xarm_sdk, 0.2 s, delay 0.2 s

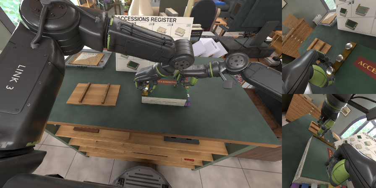R 496 -115 68, 7 35 -93, 20 91 36, 0, tips 21 44 80, 17 51 126, 6 44 75, -10 40 66, -20 34 61. L 446 27 83, 0 0 -100, -35 -94 0, 27, tips 15 -26 124, 24 -68 126, 7 -68 125, -10 -40 66, -22 -39 60. Base. Head 7 49. Camera 98 8 442, 65 8 -75, 12 -99 0
right.set_servo_cartesian([495.9, -115.3, 68.3, 159.0, -0.1, 167.8])
right.set_gripper_position(0)
right.move_thumb(21.1, 44.1, 80.2)
right.move_index(16.6, 51.4, 125.5)
right.move_middle(6.0, 43.6, 74.6)
right.move_ring(-10.3, 39.9, 65.9)
right.move_little(-20.5, 34.3, 60.8)
left.set_servo_cartesian([445.9, 26.8, 82.9, -179.9, 0.3, -20.3])
left.set_gripper_position(239)
left.move_thumb(14.7, -26.1, 124.3)
left.move_index(23.8, -68.3, 125.6)
left.move_middle(6.6, -67.9, 125.0)
left.move_ring(-10.1, -40.4, 66.0)
left.move_little(-21.6, -39.4, 59.8)
base.move(0.0, 0.0, 0.0)
head.move(6.9, 48.8)

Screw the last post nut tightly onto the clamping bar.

right.set_servo_cartesian([494.6, -116.8, 57.8, 160.1, -0.3, 167.9])
right.move_thumb(21.0, 43.9, 79.9)
right.move_index(17.0, 47.8, 124.8)
right.move_middle(5.8, 43.1, 74.0)
right.move_ring(-10.1, 40.1, 66.3)
right.move_little(-20.2, 34.2, 60.8)
left.set_servo_cartesian([446.9, 26.8, 81.9, -179.8, 0.4, -21.2])
left.set_gripper_position(148)
left.move_thumb(14.8, -32.7, 124.4)
left.move_index(23.8, -62.3, 125.6)
left.move_middle(6.2, -67.6, 125.4)
left.move_little(-21.4, -39.4, 59.9)
base.move(0.0, 0.1, 0.0)
